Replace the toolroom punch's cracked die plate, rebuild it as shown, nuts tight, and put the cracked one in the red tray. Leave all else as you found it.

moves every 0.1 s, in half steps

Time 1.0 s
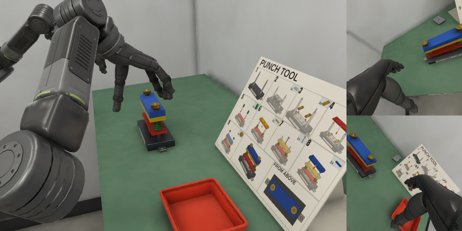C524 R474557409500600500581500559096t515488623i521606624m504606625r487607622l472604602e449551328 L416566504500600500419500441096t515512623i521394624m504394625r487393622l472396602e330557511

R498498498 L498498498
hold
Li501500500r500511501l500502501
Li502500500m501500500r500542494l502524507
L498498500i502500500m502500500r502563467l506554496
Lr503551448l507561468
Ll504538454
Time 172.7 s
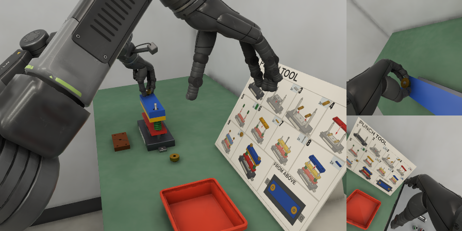C524 R516537362500600500596500529096t515488623i521606624m504606625r487607622l472604602e451537310 L466584500500600500462500408019t515471624i525437625m506436625r490459557l478459552e380540501

L498496498500594500500t502478493i497512496m500511496r500499499l500499499e436532541
L498498498500594500500t502481494i498511496m500510496r500498499
L498496498500584500500t502478493i498512496m500511496
L498496498500570498500t503475491i498514495m499512495
L498496498500558498500t502477492i497513496m499511495
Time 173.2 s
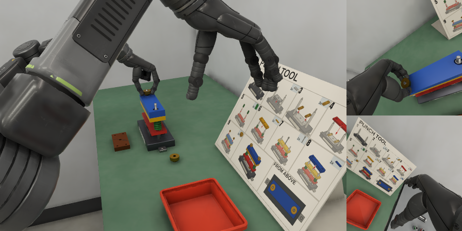C524 R516537362500600500596500529096t515488623i521606624m504606625r487607622l472604602e451537310 L466583500500600500406500465019t517471624i525437625m506437625r490457556l478458551e367549510

L498496496500554500500t501475491m500511495e488518509
L498496496500554500500t499473490i497515495m500512495
L498496496500554500500
L498496498500542500500t497474490
L498496498500522500500t496474490
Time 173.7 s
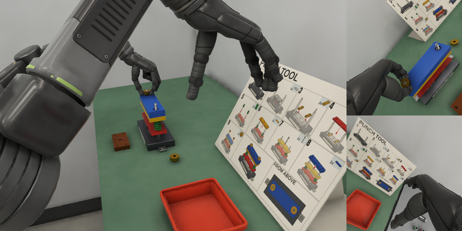C524 R516537362500600500596500529096t515488623i521606624m504606625r487607622l472604602e451537310 L466583500500600500400500504018t521470624i524437625m505438625r490457556l478458551e366553511

hold
Lt493474490
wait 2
L498496498500502500500t492474490
L498496498500512500500
L498496498500532500500t491474490e510500497
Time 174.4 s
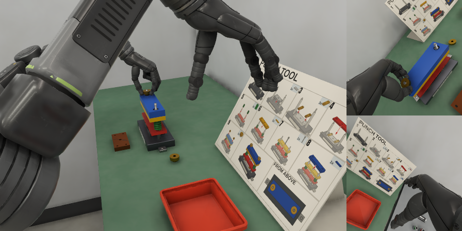C524 R516537362500600500596500529096t515488623i521606624m504606625r487607622l472604602e451537309 L466583500500600500400500509018t520470624i524437625m505438625r490457556l478458551e366554512

L498498498500546500500
L498496498500552500500t490474489
L498498498500552500500
L498498498500552500500
L498496498500540500500t488474489
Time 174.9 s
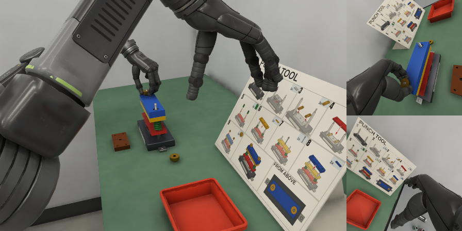C524 R516537362500600500596500529096t515488623i521606624m504606625r487607622l472604602e451537309 L465583500500600500413500549017t521470624i524437625m505438625r490457556l478458551e372556511

L498496500500522500500
Lt486475490i498512496
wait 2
Lt493487496i499506498m501507497
Lt500501500i499500500m500501500
L500498502i500499500m500499500
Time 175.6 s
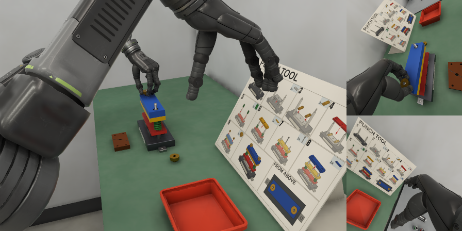C524 R516537362500600500596500529096t515488623i521606624m504606625r487607622l472604602e451537310 L465583500500600499418500557017t521470624i524439625m504436625r490457556l478458551e373556510

L500498500500502500500t499502500i500499500m500498500
Lt498502500i500498500m500498500
Lt498502500i500497500m500497500
Lt495508500i500489500m500492500r500502504l500501503
L498498500t493513500i500485500m501490500r500501504
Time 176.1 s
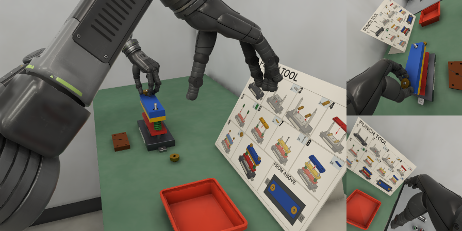C524 R516537362500600500596500529096t515488623i521606624m504606625r487607622l472604602e451537310 L466583500500600499418500558027t521475624i525433625m504432625r490457557l478459551e374556510

Lt494511500i499489500m502492500r500502507l501502506
Lt497504500i499496500l500501503
Li499501500r500500503l500500503
Lr500500502l500500502
L498484498i500501500r500500502
